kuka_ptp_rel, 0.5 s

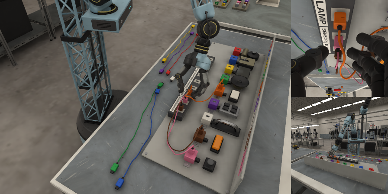R joints 17 43 -15 107 -39 32 24, 584 -437 106, -15 -48 -87, 95 -31 0, 34, tips 0 -33 176, 30 39 179, 0 24 178, -30 39 178. Torso joints 634. Base. Camera 528 -1200 773, -13 71 -69, 98 18 0

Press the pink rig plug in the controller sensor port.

PTP_REL {A1 0.67, A2 0.61, A3 -0.41, A4 0.01, A5 -0.32, A6 -1.05, A7 -0.25}
GRIP(34.3)
